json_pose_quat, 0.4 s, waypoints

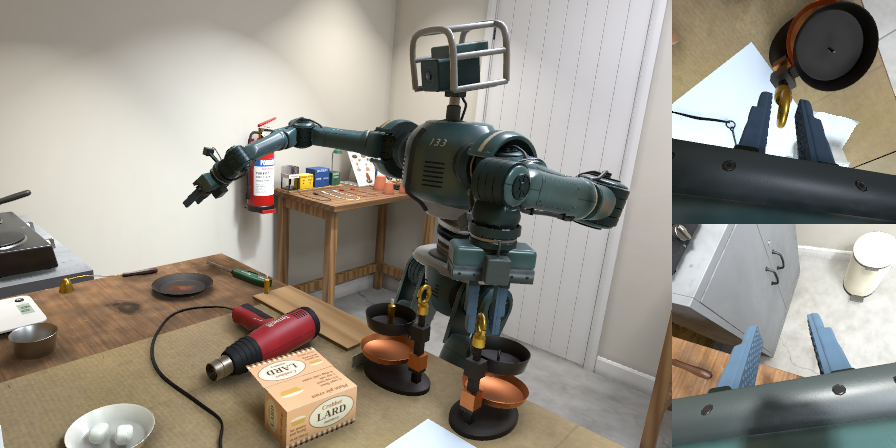R 635 -411 1071, 49 -56 -67, -75 -66 1, 45. L 437 576 1082, 0 0 -100, -85 52 0, 24. Base. Camera 947 1052 1394, -46 -85 -25, -88 47 5
{"right": {"position": [0.635, -0.411, 1.071], "rotation": [0.171, 0.833, -0.374, 0.370], "gripper": 0.045}, "left": {"position": [0.437, 0.576, 1.082], "rotation": [0.000, -0.488, 0.873, 0.001], "gripper": 0.024}, "base": [0.000, 0.000, 0.000]}

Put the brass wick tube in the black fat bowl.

{"left": {"position": [0.439, 0.550, 1.131], "rotation": [0.001, -0.523, 0.852, -0.019], "gripper": 0.032}}
